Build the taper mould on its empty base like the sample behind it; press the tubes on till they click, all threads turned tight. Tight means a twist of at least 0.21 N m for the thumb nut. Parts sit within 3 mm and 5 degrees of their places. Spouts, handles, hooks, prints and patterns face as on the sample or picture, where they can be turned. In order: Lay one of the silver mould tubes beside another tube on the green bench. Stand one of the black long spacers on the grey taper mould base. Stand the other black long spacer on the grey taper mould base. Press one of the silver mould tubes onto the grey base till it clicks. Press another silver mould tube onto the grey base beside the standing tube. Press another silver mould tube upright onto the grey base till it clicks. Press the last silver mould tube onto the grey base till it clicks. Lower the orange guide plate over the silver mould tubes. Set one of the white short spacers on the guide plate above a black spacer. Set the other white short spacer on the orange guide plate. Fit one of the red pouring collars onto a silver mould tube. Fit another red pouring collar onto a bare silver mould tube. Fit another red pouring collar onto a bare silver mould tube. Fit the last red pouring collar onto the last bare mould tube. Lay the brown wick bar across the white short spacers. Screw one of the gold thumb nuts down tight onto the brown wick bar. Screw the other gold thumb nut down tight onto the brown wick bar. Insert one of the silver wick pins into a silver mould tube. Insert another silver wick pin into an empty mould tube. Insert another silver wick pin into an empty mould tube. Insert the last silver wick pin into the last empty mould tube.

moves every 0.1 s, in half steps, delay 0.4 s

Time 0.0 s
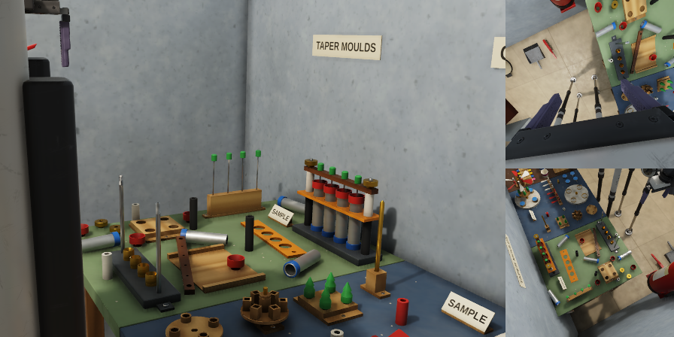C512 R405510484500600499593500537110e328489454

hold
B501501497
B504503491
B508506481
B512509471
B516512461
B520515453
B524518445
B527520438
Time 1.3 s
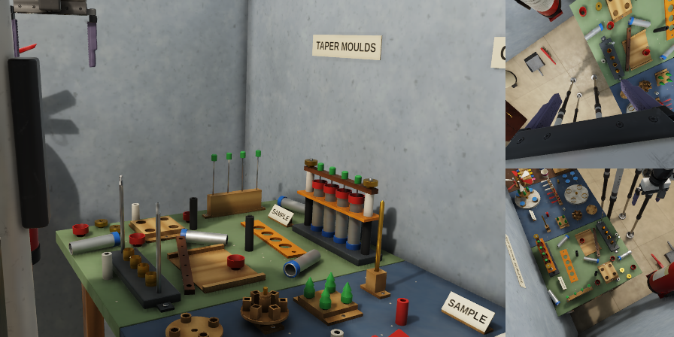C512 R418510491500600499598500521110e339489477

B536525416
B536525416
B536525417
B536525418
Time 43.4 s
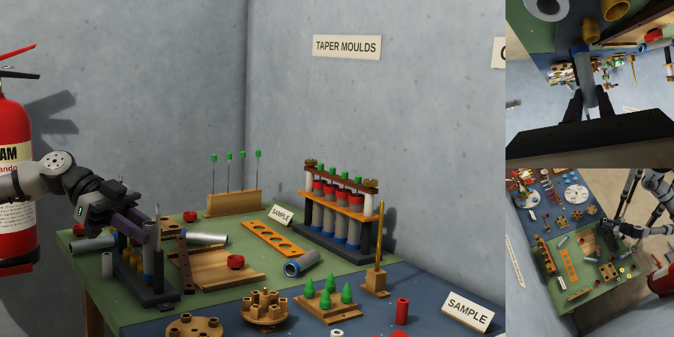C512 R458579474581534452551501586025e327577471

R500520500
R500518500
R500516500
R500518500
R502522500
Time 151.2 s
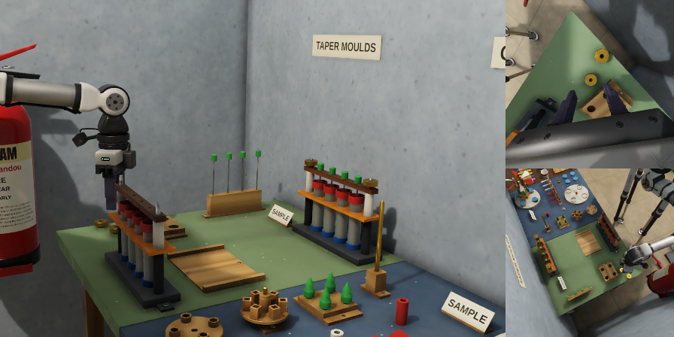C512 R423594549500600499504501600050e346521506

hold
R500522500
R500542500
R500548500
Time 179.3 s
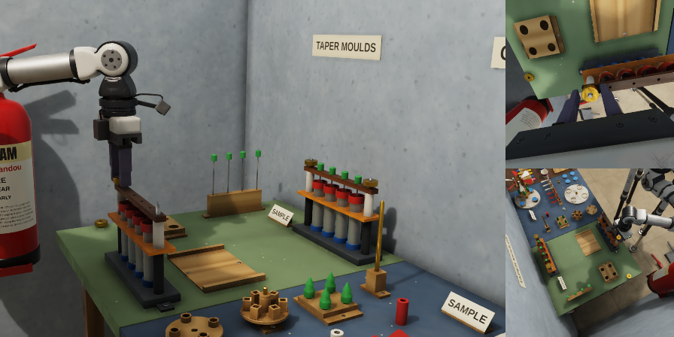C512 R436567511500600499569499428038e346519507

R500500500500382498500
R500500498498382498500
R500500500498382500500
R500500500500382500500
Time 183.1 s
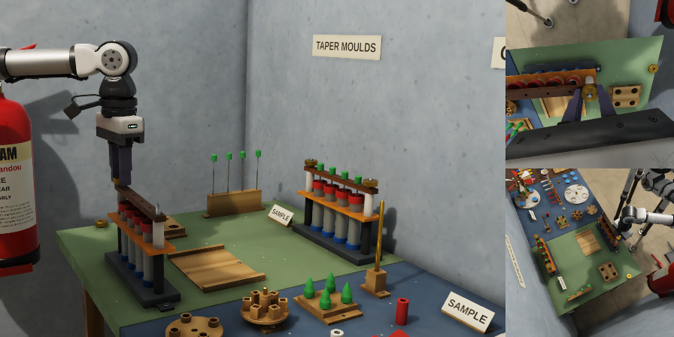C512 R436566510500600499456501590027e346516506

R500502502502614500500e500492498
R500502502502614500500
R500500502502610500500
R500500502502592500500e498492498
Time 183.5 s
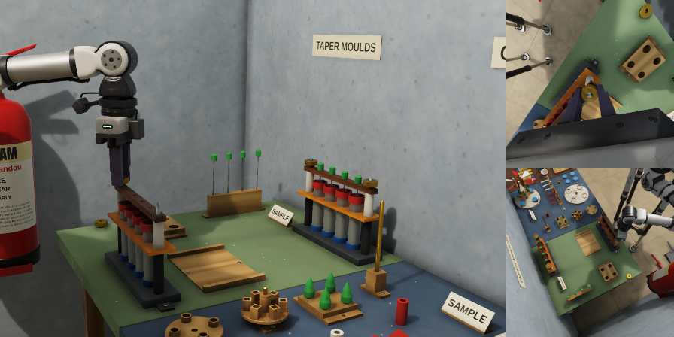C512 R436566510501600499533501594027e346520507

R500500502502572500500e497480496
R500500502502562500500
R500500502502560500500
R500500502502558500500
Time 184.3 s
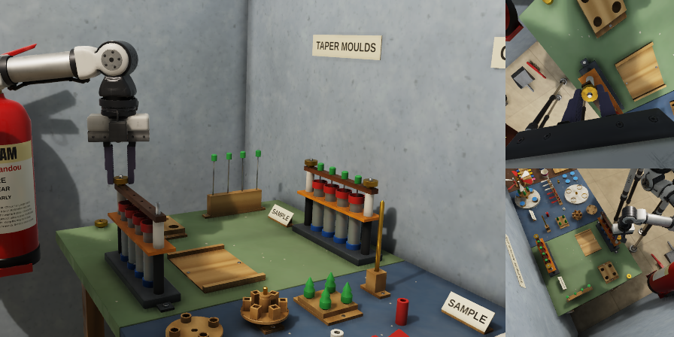C512 R436566510500600499600500506027e347521507

R500500502502556500500
R500500502502544500500
R500500500500490500500
hold
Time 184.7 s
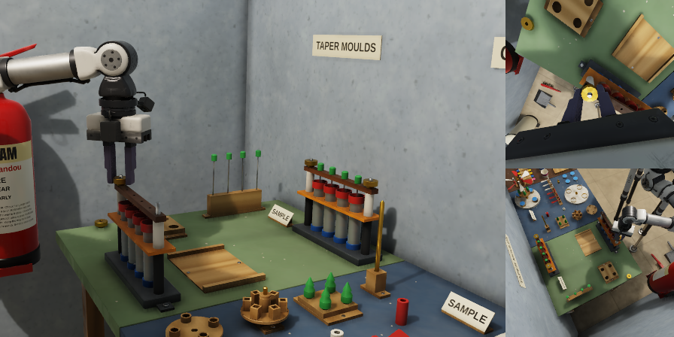C512 R436567510501600499594499466027e346520507

hold
hold
hold
R500500500500510500500
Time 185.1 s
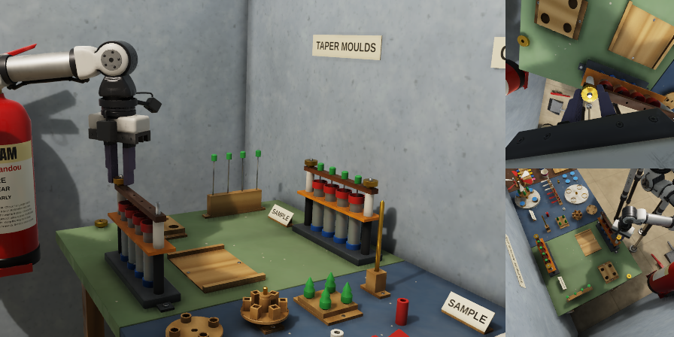C512 R436567510500600499592499461027e346519506

R500500500500522500500
R500500500500522500500
hold
hold
hold
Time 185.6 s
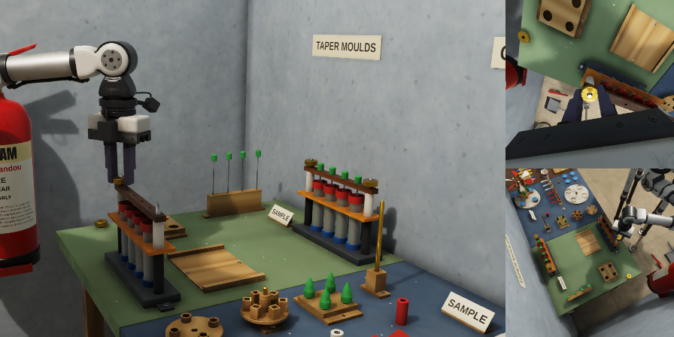C512 R436567510501600499590499456027e346520506

hold
hold
R498502498
hold
hold
R500500500500500500500
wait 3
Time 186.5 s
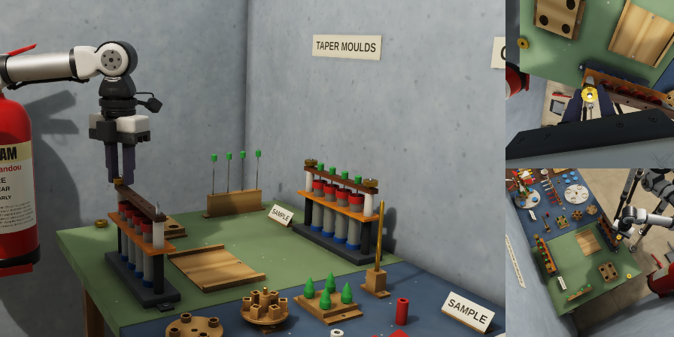C512 R436567510501600499588499452027e346520506

R500500500500500500515
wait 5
R500498500500500500508
R495480505500494500500
R490460517500486500500
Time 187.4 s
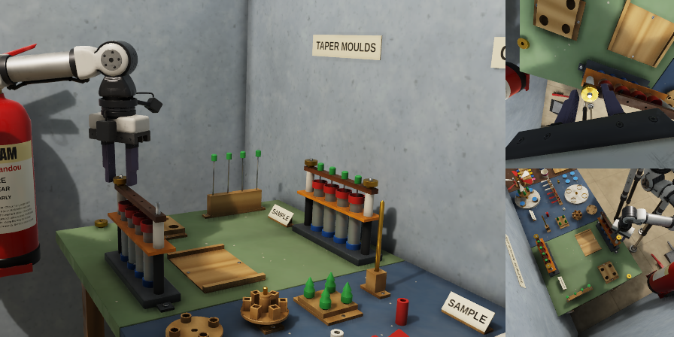C512 R436567510501600499588499452042e346520506

R478464544500474500500
R467484572500464500500
R459508588500460500500
R456522591500458500500
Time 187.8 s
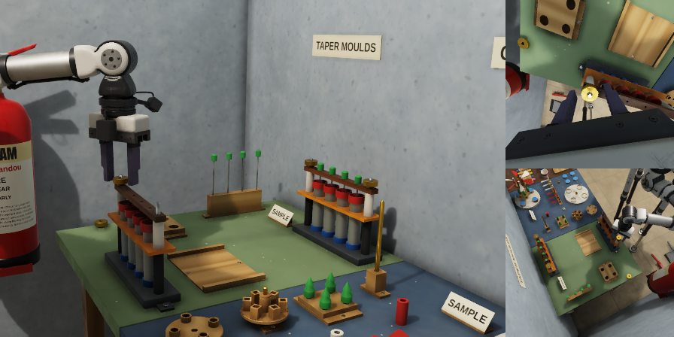C512 R436564511501600499589499454050e346518506

R459532588500460500500
R459540586500458500500
R462548582500460500500
R462554580500460502500
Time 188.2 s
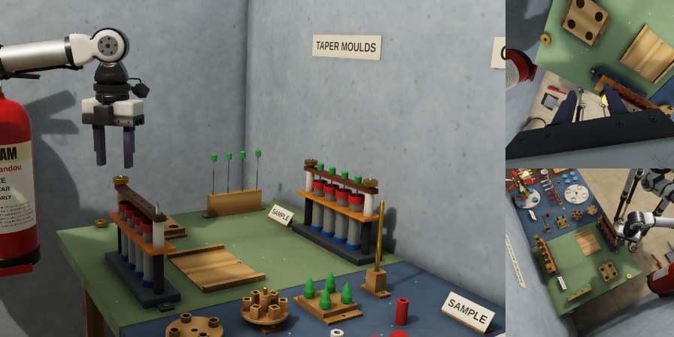C512 R429562526501600499597499477050e342518503

R465564574502462502500
R469572569502466500500
R475580557500478500500
R480584544500490500500
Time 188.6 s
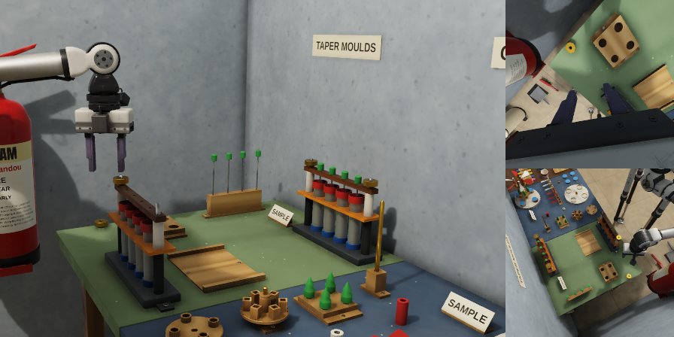C512 R420571543501600499600500506050e340522503

R486576529
R492562515
R497538506
hold
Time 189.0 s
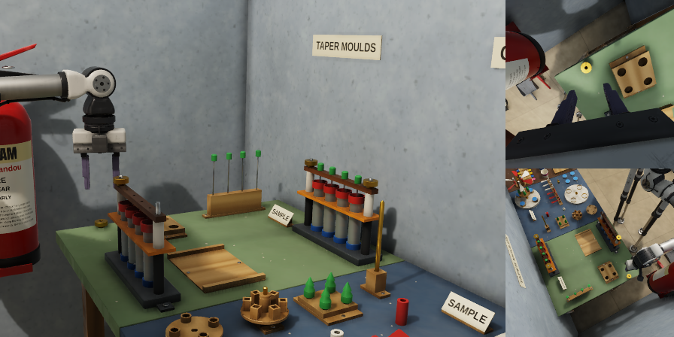C512 R414586556500600498597501526050e341529504

R500502500
hold
hold
R500516500
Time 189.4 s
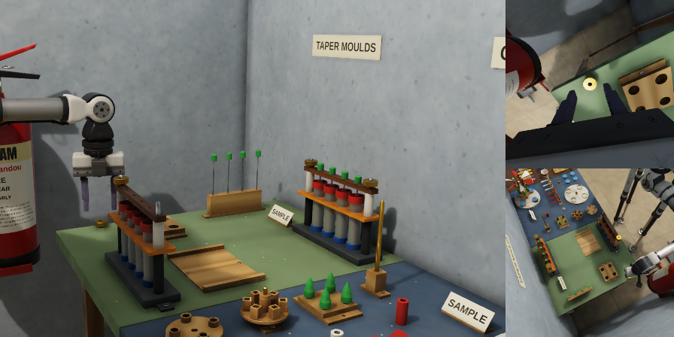C512 R413597559500600499596500526050e341534504

R500536500500502500500
R500546500
R502538500
R502522500
R500510500
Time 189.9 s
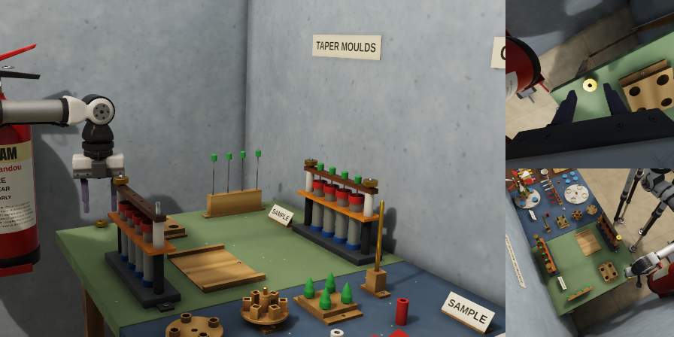C512 R413599559500600499597500526050e341535504

hold
R500500500500502500468
hold
hold
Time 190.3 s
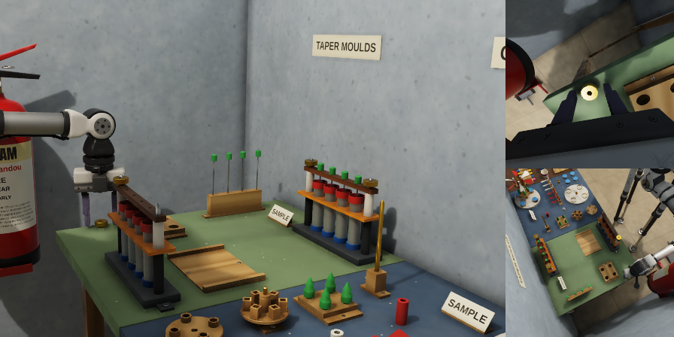C512 R413605559500600499597500525050e342538504

hold
hold
hold
hold
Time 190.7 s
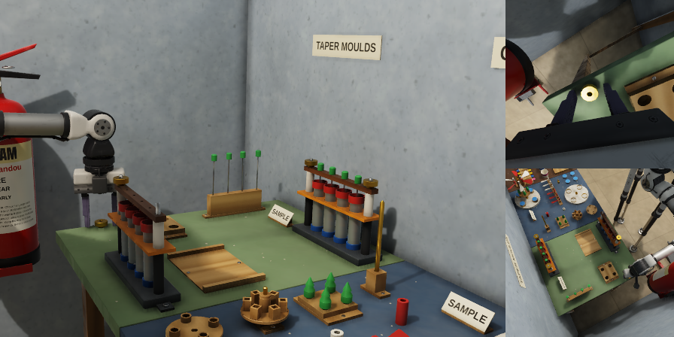C512 R413605559500600499597500524040e342538504

hold
R500472500
R500444498
R503414494500494500500
R506402487500488500500
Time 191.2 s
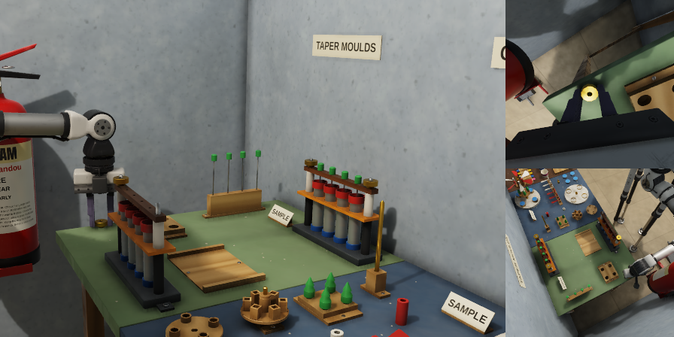C512 R413605559500600499597500524029e342538504

R514398471500482500500e498454498
R524404455500480500500e497460496
R532416439500480500500
R537424430500480500500
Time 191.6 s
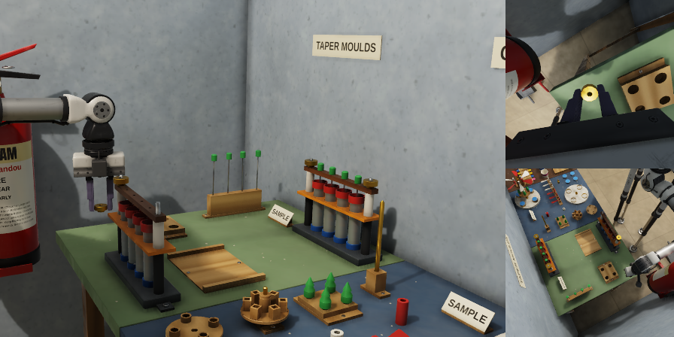C512 R413590558500600499596500528029e341530504

R540434422498480500500
R543440417498480500500
R545450411498480500500
R548456409500480500500
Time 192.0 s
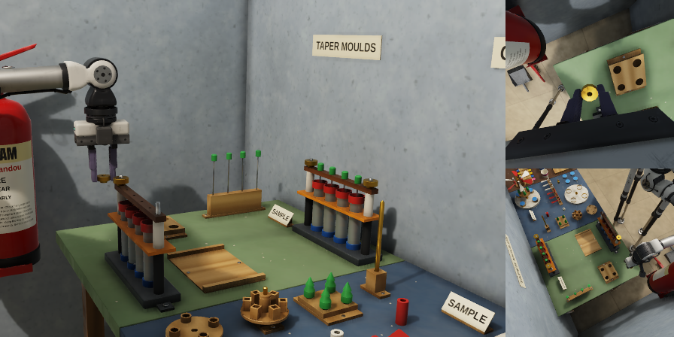C512 R419572546500600500591500542029e340521503

R548462407500480500500
R550466405498480500500
R550470403498480498500
R550474403498480500500
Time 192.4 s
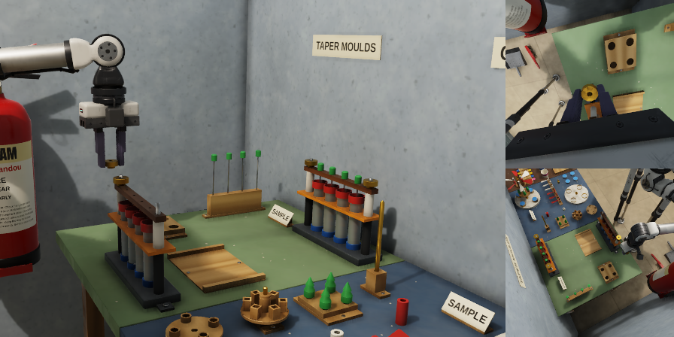C512 R428562529500600500584500554029e343514503

R550478403498480500500
R552484402498480500500
R552488402500480498500
R550492401500480500500e566478520
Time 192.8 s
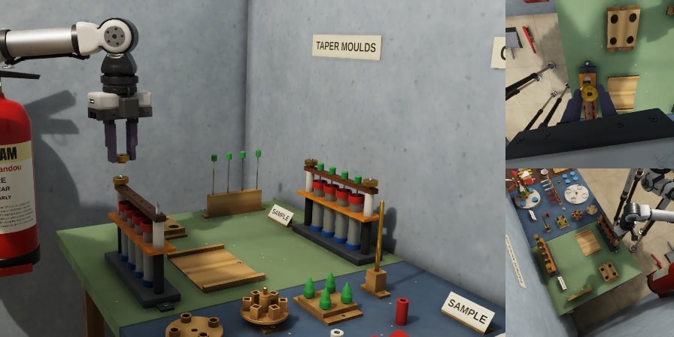C512 R438555510500600500575500566029e349506505

R550496401500480500500e575494527
R550504403498480500500e582492522
R545512413498480498500e584504520
R540520424500482500500e578510522
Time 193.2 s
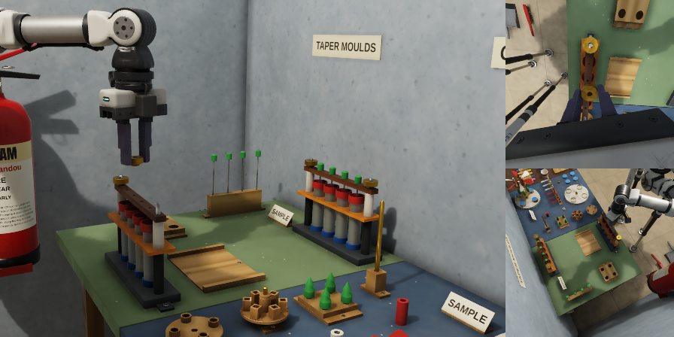C512 R449552490500600500565500576029e361499507

R529528445500486500500
R518532466500490500500
R508522483
hold
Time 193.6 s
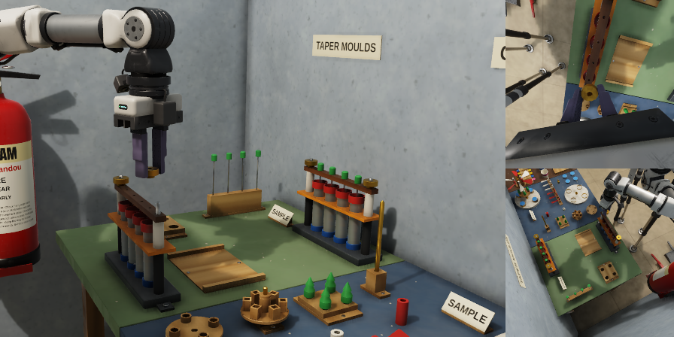C512 R458554472499600500554501584029e378499512

hold
hold
hold
R500500500
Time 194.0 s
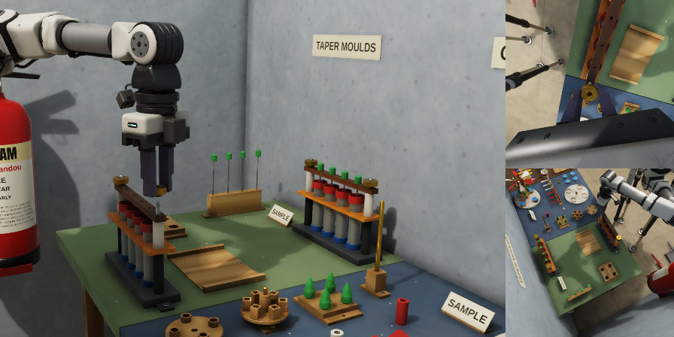C512 R461559467499600500551501586029e383499513

R500506500
R500510500
R500512500
R500512500
R500512498
R500512498
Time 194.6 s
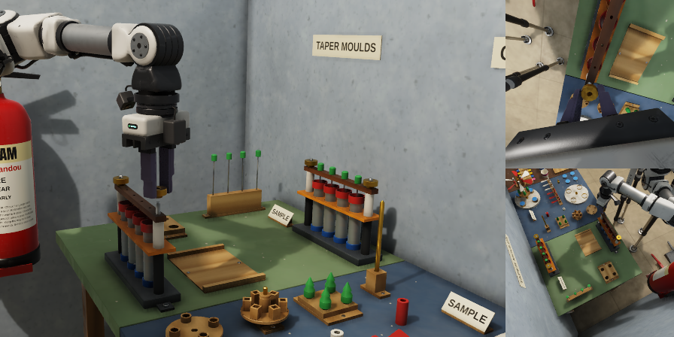C512 R461560467499600500551501586029e383500513

R500510500
R500506500
hold
hold
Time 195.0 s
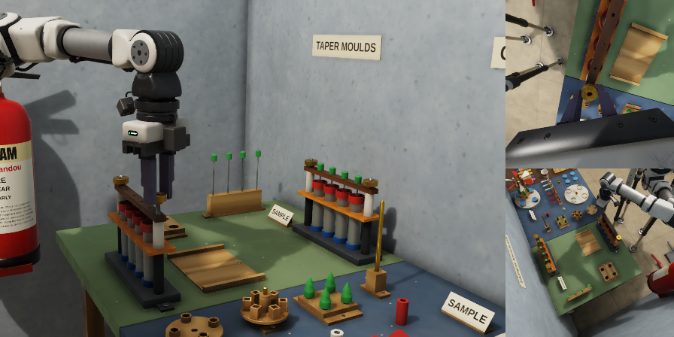C512 R461562467499600500551501586029e384500513

hold
R500508502
R500514502
R500512500
hold
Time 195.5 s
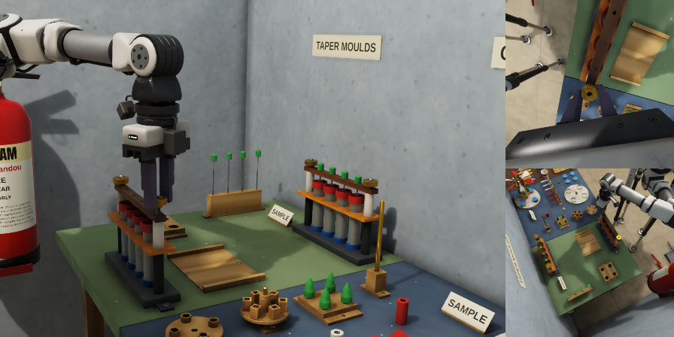C512 R461563467499600500551501586029e384501514

hold
R500502500500540500500
R500502500500582500500
R500502500500604500500
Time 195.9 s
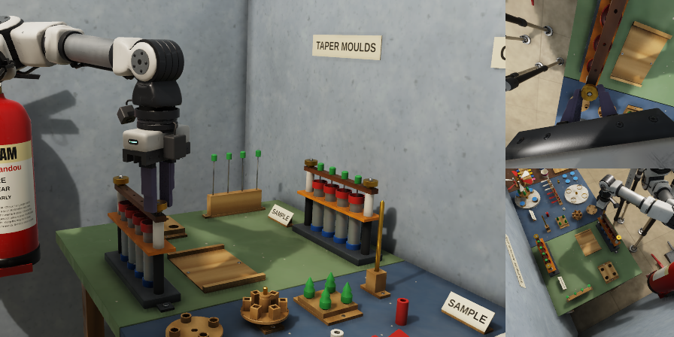C512 R461565467499600499551501586029e384502514

R500502502500606500500
R500502502500608500500
R500502502500608500500
R500502502500608500500
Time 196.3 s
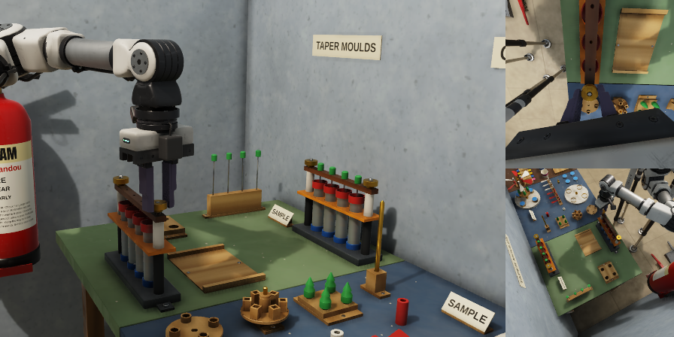C512 R461565467499600499583501556029e385507516

R500502502500606500500
R502502502500606500500
R502502502500608500500e502504500
R502502502500608500500
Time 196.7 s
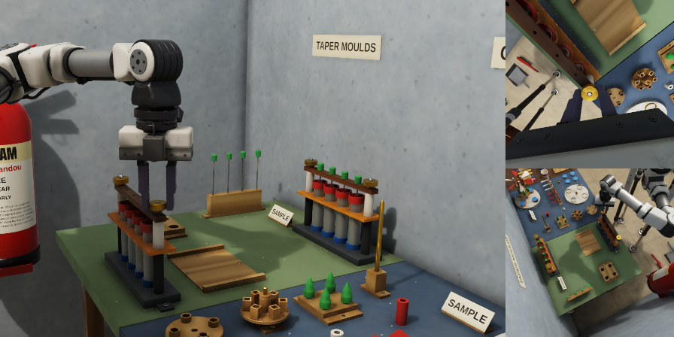C512 R460565467499600499599500484029e386516518

R502502502500606500500e502506500
R502502502500606500500e500494498
R502502502500608500500
R502502500500608500500
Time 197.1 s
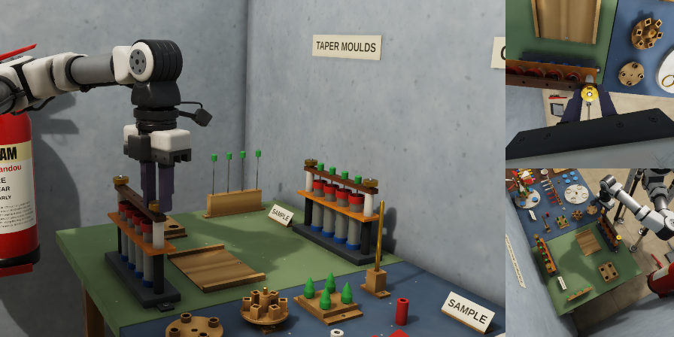C512 R460565467499600499562500421029e387519518

R502502500500600500510
R502502500500570500509
R502502500500526500500
R502502500500464500500
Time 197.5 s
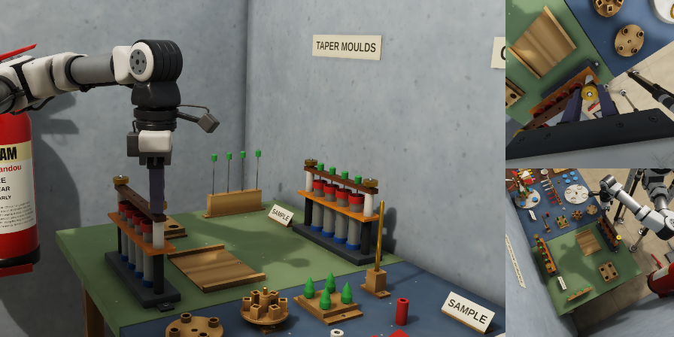C512 R460565467499600499492499400029e388521519

R502502500500414500500
R500500500500388500500
R500498500500382500500
R500500500500382500500
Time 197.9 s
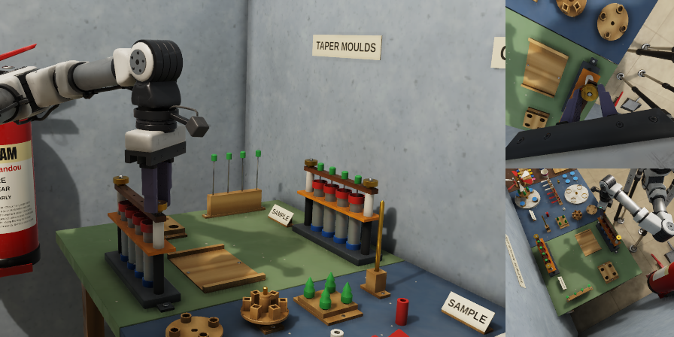C512 R461565467499600499472499404039e389523519

R500500500500382500500e487452490
R500500500500382500500
R500500500500382500500
R500500498500382500500
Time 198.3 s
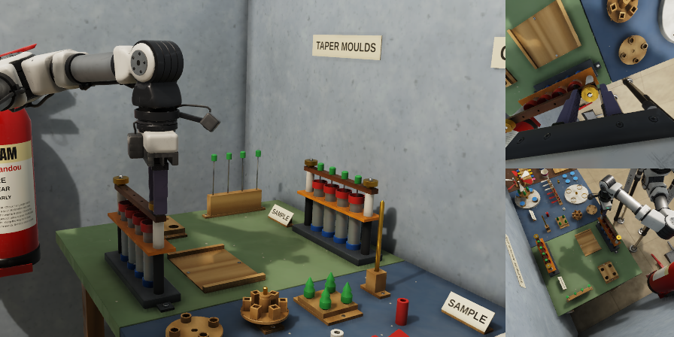C512 R461565467499600499549500413038e386515518

R500500498500382500500
R500498500500382498500e493480493
R500500500500382498500
R500500500500382500500e498496500
